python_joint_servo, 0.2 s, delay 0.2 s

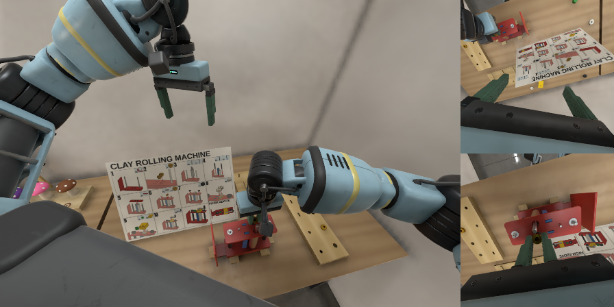R joints 99 11 -92 105 -97 88 -116, 367 25 168, 1 1 -100, -50 86 0, 18. L joints 121 44 -73 99 -73 115 -120, 440 235 434, 0 0 -100, 0 100 0, 110. Torso joints 486. Base. Camera 135 26 617, 72 24 -65, 31 -95 0
right.servo_j([1.725, 0.187, -1.613, 1.834, -1.701, 1.533, -2.018])
right.gripper.move(0.018)
left.servo_j([2.105, 0.760, -1.278, 1.720, -1.279, 2.004, -2.087])
left.gripper.move(0.110)
torso.move(0.486)
base.move(0.000, 0.000, 0.000)

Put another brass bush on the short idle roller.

right.servo_j([1.719, 0.179, -1.619, 1.826, -1.706, 1.530, -2.018])
right.gripper.move(0.009)
left.servo_j([2.106, 0.759, -1.278, 1.718, -1.279, 2.005, -2.088])
